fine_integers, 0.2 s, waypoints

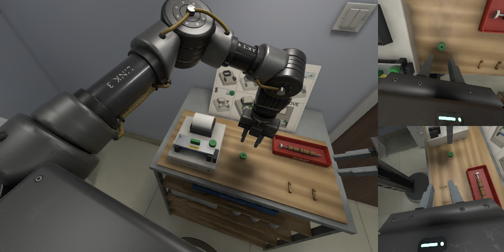R 498 -247 201, -9 70 -71, 99 13 0, 36. L 531 -11 129, -1 1 -100, -5 -100 -1, 37. Base. Camera 120 34 607, 60 29 -75, 44 -90 0
49756,-24723,20059,-16273,-18565,-6771,3579,53078,-1121,12882,-31346,827,86,3712,0,0,0

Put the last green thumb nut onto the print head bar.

49793,-24713,20012,-16291,-18559,-6739,3579,53313,-1360,8963,-31412,-1228,32,3712,0,0,-3
